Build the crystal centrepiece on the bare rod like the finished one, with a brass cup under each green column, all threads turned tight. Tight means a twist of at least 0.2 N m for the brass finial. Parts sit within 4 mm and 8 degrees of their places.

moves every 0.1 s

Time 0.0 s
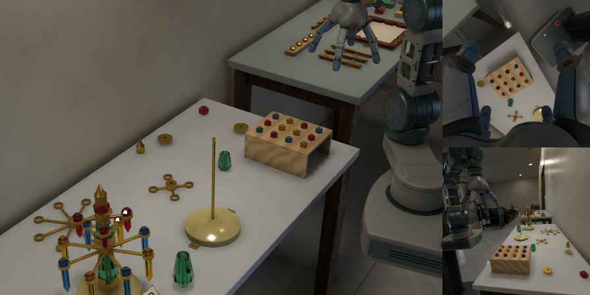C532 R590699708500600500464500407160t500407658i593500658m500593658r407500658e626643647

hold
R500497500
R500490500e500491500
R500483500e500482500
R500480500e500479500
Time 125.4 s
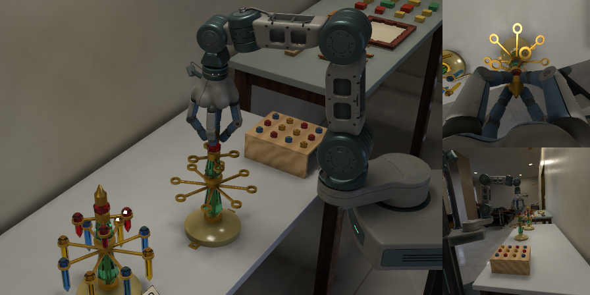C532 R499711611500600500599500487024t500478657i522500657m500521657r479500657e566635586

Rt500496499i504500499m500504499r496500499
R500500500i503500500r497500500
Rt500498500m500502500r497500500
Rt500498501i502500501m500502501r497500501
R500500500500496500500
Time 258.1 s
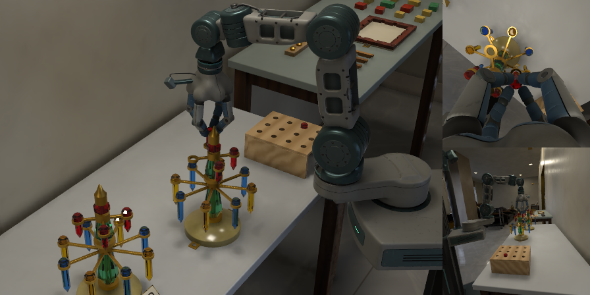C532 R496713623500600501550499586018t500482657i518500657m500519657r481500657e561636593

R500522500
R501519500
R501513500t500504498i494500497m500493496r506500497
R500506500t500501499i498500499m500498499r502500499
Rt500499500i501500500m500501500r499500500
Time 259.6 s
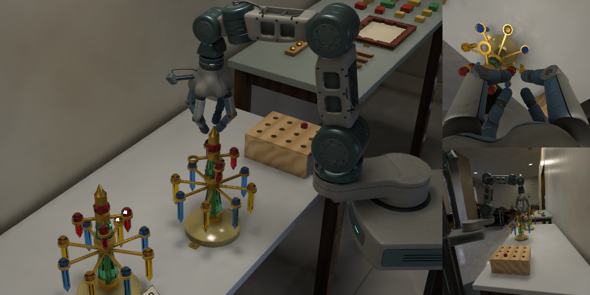C532 R497711628500600502549499587031t500475657i525500657m500525657r475500657e561636595

R513493544500491500500
R519501549500488500500
R523507548500486499500
R527512545500484499500
R530515542500483500500
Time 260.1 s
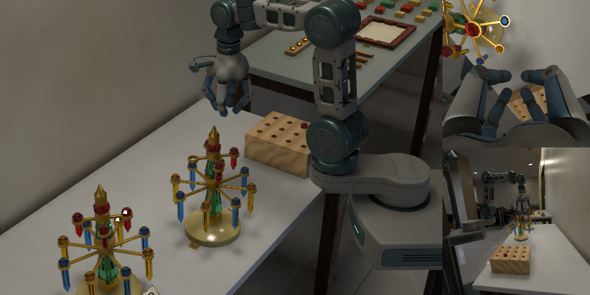C532 R508714653500600501526499597031t500475657i525500657m500525657r475500657e562635605

R532518540500483500500
R533519538500483500500
R534520536500482499500
R536521534500482499500
R537522533500482500500
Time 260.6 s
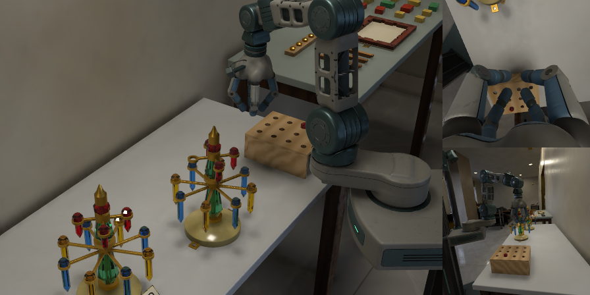C532 R526725673500600500493500600031t500475657i525500657m500525657r475500657e565635616

R537522532500482500500
R537522531500482500500
R538522531500483500500
R538522531500483500500
R538522531501484499500
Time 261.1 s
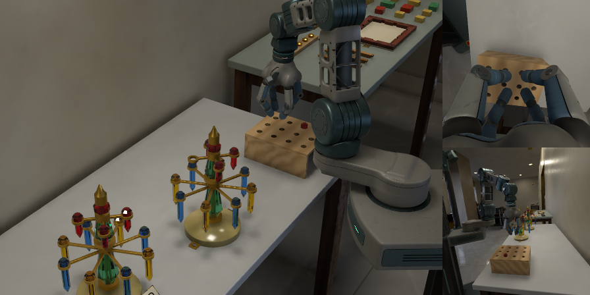C532 R547737690499600499461500592031t500475657i525500657m500525657r475500657e569636630

R537522531501485499500
R536521532500487500500
R534519532500492500500
R530517529501496500500
R522512522
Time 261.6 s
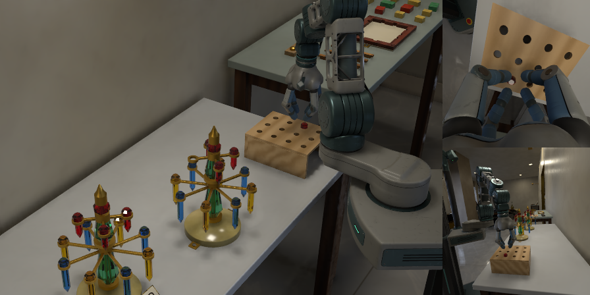C532 R564747707500600500447500585031t500475657i525500657m500525657r475500657e574640648

R514507515
R507503507
hold
hold
hold
hold
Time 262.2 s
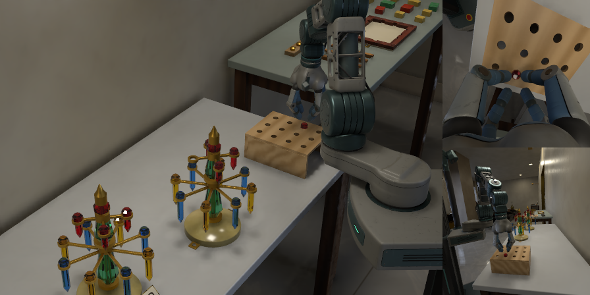C532 R567748710500600500447500585031t500475657i525500657m500525657r475500657e576641652

R499506500
R500513500
R500517500
R500517500t500504500i495500500m500495500r504500500
R500515500
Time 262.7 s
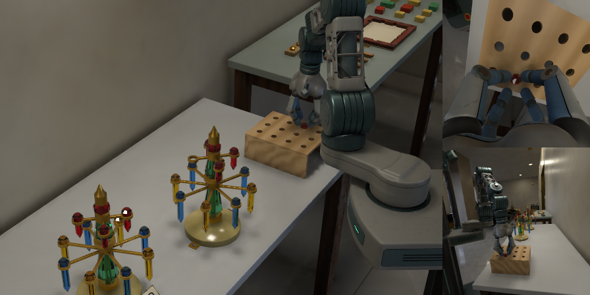C532 R567755710500600500447500585029t500476657i524500657m500524657r476500657e575643656

R500513499t500504500m500495500r504500500
R500508499t500504500i495500500m500495500r504500500
Rt500504500i496500500m500495500r504500500
Rt500504500i495500500r504500500
R500504500t500501499i497500498m500497498r503500498
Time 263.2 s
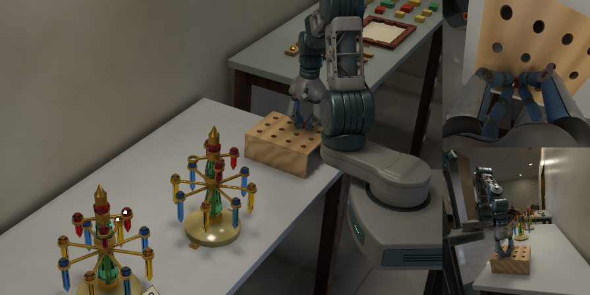C532 R567757710499600501447499585019t500481658i519500658m500519658r481500658e575643657

Rt500504497i493500496m500492496r507500496
Rt500505497i491500495m500491495r509500495
Rr508500496
hold
R500501499
R501491499
R500478499
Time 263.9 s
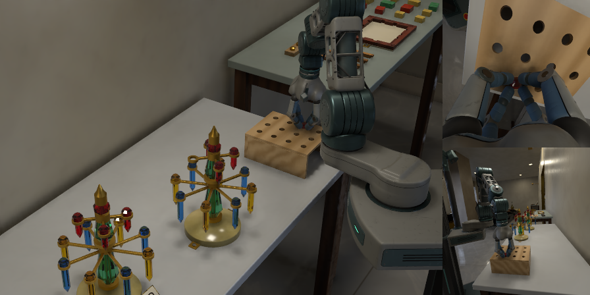C532 R567756710500600500447500585018t500481657i518500657m500518657r481500657e575643656

R500463500
R499456499
R493457495
R484462489499499499500
R474466482499497499500
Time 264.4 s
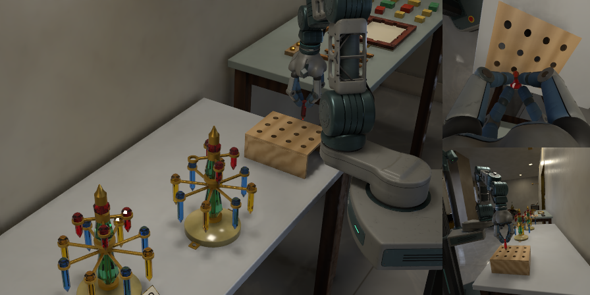C532 R564736707500600500446500584018t500481657i518500657m500518657r481500657e576638644

R468468476500496500500e489495469
R466471472500495500500
R465473469500495500500
R465475469499495500500
R465476468499495500500
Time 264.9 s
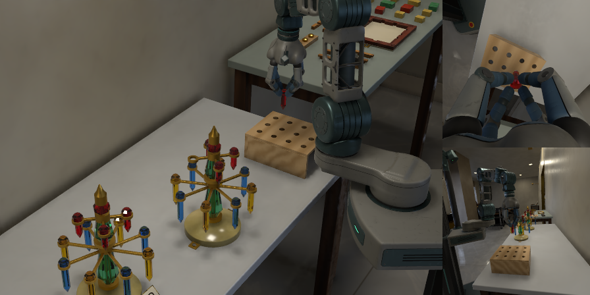C532 R546720692500600501439500580018t500481657i518500657m500518657r481500657e571635627

R465478466499494501500
R465479465500494501500
R466480464500494500500
R467481463500494500500
R467482462499494500500
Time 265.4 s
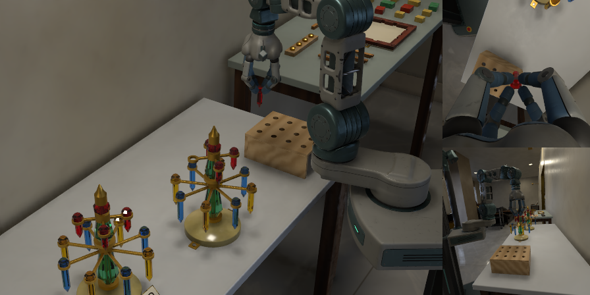C532 R527709673500600501431499572018t500481657i518500657m500518657r481500657e570635614

R468483461499494501500
R468484460500494501500
R469485460500494500500
R469487459499494500500
R470488458499494500500
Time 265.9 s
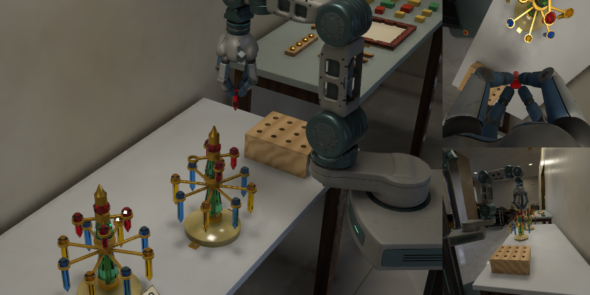C532 R512701653500600501424499565018t500481657i518500657m500518657r481500657e568635606

R471489457500494500500
R471491456500494501500
R472494455500494501500
R474497455500495500500
R475501453500495500500
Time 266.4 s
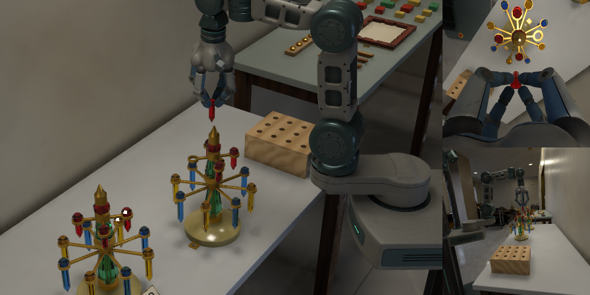C532 R496696627499600501417499556018t500481657i518500657m500518657r481500657e563635599

R476506454500495500500
R480514460500496500500
R485520468499497501500
R492521481499498501500
R497517492
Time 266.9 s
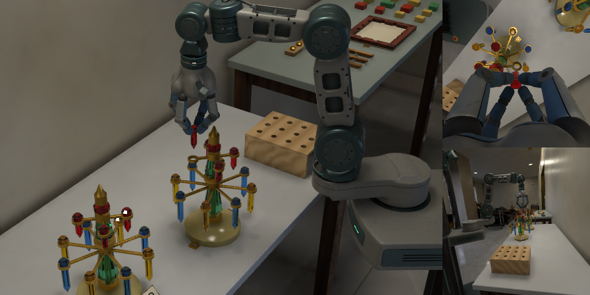C532 R487703608499600501414499550018t500481657i518500657m500518657r481500657e558636594

R500510498500499500500
hold
hold
R500499501
R500500501
